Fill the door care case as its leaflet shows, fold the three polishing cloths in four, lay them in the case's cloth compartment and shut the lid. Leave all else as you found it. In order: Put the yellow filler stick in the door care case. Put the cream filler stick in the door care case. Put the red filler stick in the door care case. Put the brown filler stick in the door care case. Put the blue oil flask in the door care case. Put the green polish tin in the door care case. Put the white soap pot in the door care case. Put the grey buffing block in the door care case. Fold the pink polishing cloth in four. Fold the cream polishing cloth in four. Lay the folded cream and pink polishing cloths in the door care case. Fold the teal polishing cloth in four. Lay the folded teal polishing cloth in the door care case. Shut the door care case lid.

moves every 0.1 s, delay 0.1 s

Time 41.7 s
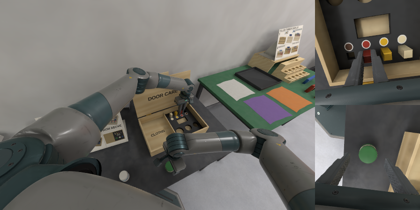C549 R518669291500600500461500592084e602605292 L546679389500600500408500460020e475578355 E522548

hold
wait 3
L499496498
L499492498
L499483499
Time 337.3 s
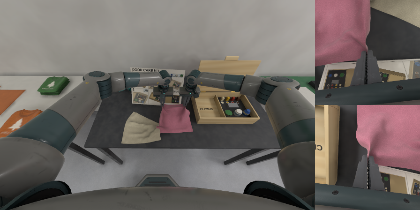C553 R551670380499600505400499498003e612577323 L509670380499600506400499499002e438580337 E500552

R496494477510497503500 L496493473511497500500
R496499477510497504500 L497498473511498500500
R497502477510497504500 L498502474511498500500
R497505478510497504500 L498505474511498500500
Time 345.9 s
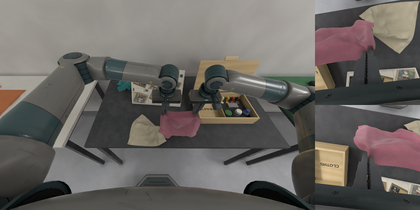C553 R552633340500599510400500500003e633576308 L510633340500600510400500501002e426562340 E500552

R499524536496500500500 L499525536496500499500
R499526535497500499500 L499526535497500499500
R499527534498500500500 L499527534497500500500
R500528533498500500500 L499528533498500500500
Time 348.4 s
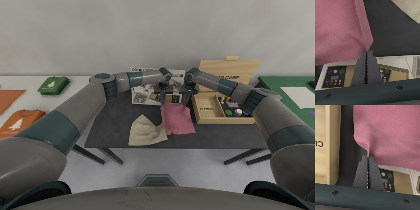C553 R552671386500600501400500500003e607590321 L510672386501600500400501500002e443582336 E500552

R502493476506497503500 L500492472506498501500
R502491468509496505500 L500491463508497501500
R501491465510495506500 L500490459510496500500
R501494466511496506500 L500494460511496500500
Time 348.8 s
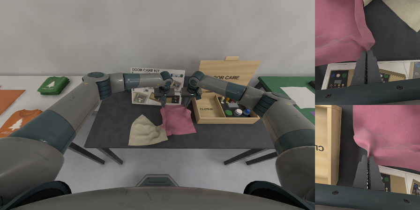C553 R553669378496600509400496496003e616590316 L511669377499600508400500497002e437581336 E500552

R499498470511496506500 L499497464511496500500
R498502474512496507500 L498502469511497501500
R497504477512495507500 L497505472512497501500
R497506478512495507500 L497506473513497501500
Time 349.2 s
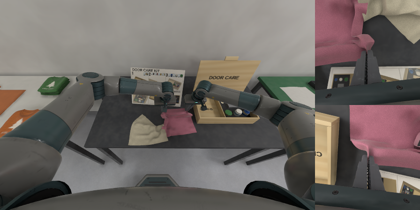C553 R553669369488597522401490491003e628592306 L510669365498598522400500493002e431581336 E500552

R497506478512495507500 L498506474513497501500
R498508478512496507500 L498508475512498501500
R499510479512496507500 L500511477512498501500e508520494
R500513479512497506500 L501514478512499502500
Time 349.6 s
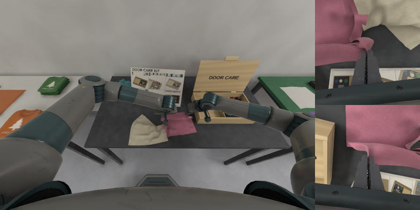C553 R553672362479592535403484484003e636595295 L510672357496593536401500490002e431585335 E500552

R500515480511497506500 L501516479512500502500
R500516480511497506500 L501516480512500501500
R501517480511497506500 L501516480511500501500
R500517481510498505500 L501516482510500501500
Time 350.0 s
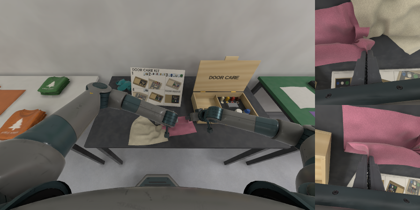C553 R553677355472584545405480478003e642598284 L510677350494587549401499489002e434592333 E500552

R501517484509498505500 L501517484509500501500
R500517488508498504500 L500517488508500501500
R500517490507498504500 L500518490508500500500
R498516492506498503500e497524471 L500516493507500500500
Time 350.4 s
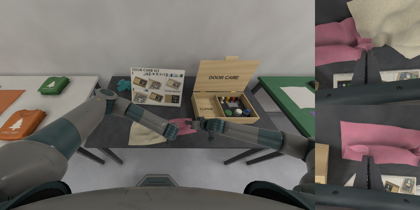C553 R554684351466578553406477473003e645603274 L511683346493581558401499489002e439599330 E500552

R499514493506498502500e493532463 L500515493506500500500
R500511494505499502500e493528467 L500510495504500500500
Re495517478 L499506496503500500500
R501503498
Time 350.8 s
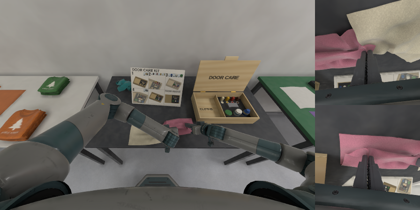C553 R554688349463573557408476470003e643611263 L511688344493578563401500489002e441604328 E500552

hold
hold
hold
hold
R499498499500500500504 L498500498500500500510
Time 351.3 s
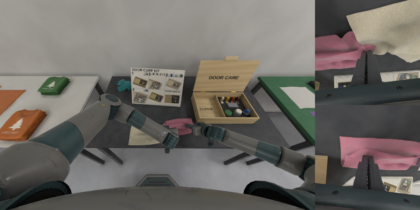C553 R554689349462573558408476470003e643613261 L511688344493577564401500489002e442605327 E500552

R500497499500500500517e499502498 L498500498500500500517
R501496499e499503496 L497498498
R502495497500500499511e500502494 L497497497500500500512e503494504
R503493495499500499500e502499496 L496495494499500500500
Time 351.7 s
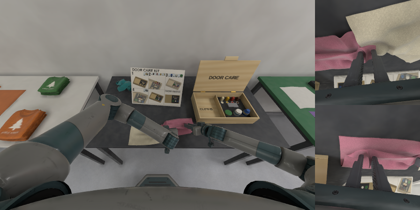C553 R554689349462573557408476470020e643614260 L511689343493577564401500489019e442605327 E500552

R504491492498500498506e504495498 L497493491498500500506
R505489486496501497500e507491500 L497489485497499500500
R506486480494502496506 L497487480495499500505
R507484476492503496500 L497485475494500499500e500488506
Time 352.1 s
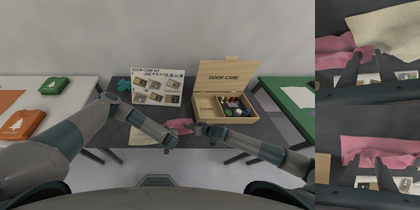C553 R556686346464575556407477471037e644612258 L510687341493578562401500489037e442603328 E500552

R507483476491503495500 L496483475493500499500e503480510
R507482480490503494500 L495481478492500499500e499477511
R507480485489503493500 L495480483490500499500
R507478490488503492500 L494478489488500499500
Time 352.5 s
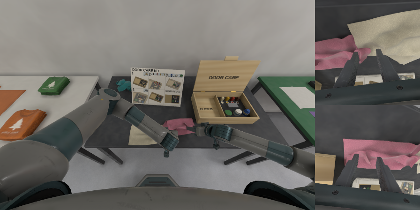C552 R558681339470582549405480476043e647608259 L509681333494583556401500489042e442598331 E500552

R506476493488503492500 L493477492487500499500
R506476494487503492500 L493475493487500499500
R506476495488503492500 L493476493487500498500
R505480495490502493500 L495480494489500499500
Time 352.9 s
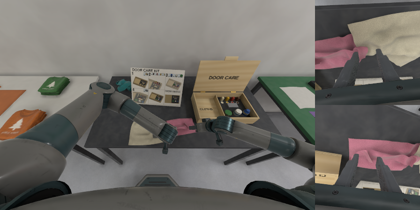C553 R561674336479590538403485482043e647605266 L507674330495590544401500489042e436591334 E500552

R503485496493501495500 L496486496492499499500
R501492497496501497500
R500496499
R500498499
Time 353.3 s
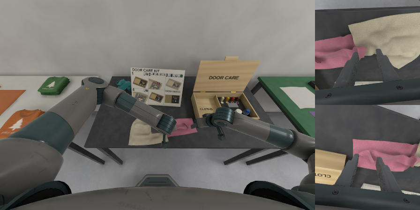C553 R563668335486594530402490485043e645603272 L506669328496594534401500489042e432586335 E500552

L498499499
hold
hold
hold
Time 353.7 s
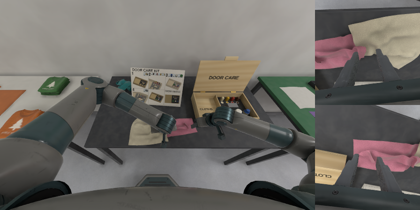C553 R563668335486595530401490486043e645603273 L506668328496594534401500488042e431586335 E500552

L498499501500502500500
L495499505499503500500
L489499515496507500500
L482499524494511500500
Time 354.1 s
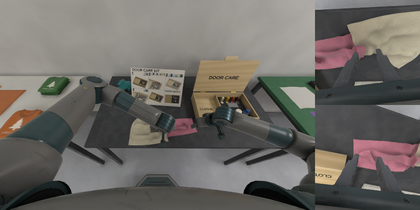C553 R563668335486595530401490486043e645603273 L505668330496594533400499491042e430585335 E500552

L476499534492515500500
L472499538490517500500
L470498541490518500500
L470499540490519500500
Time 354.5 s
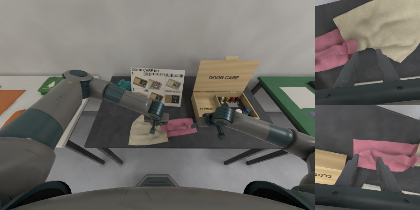C553 R563668335486595530401490486043e645603273 L497669341501597524400499508042e419578336 E500552

L471503538491520501500
L473509535492520502500
L474515531493520502500
L475520529494520503500
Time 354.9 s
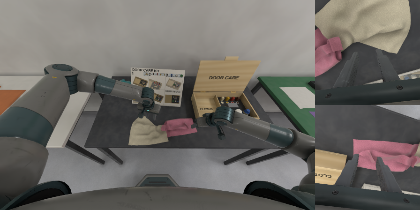C553 R563668335486595530401490486043e645603272 L488671354503599512405499531042e409571335 E500552

L475523527494520503500
L476524526494520503500
L477523524495519502500
L479520521496517502500
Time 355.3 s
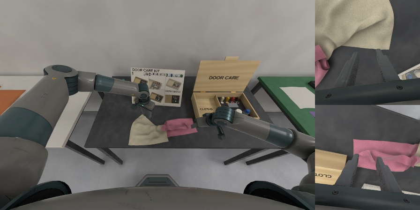C553 R563668335486595530401490486043e645603272 L480679364502600504415499552042e407572334 E500552

L484515515497513502500
L490509509498508501500
L495504504500504501500
hold
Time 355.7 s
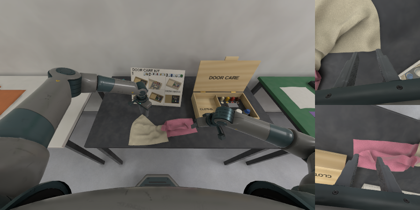C553 R563668335486595530401490486043e645603272 L475684369500600500423501564042e409574334 E500552

hold
L499499499500500500500
hold
hold
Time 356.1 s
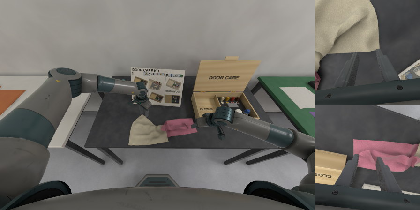C553 R563668335486595530401490486043e645603272 L475684369500600500424500565042e409575334 E500552

hold
L499502499
L499505499500501500500
L498512499500502500500
L498517499500503500500
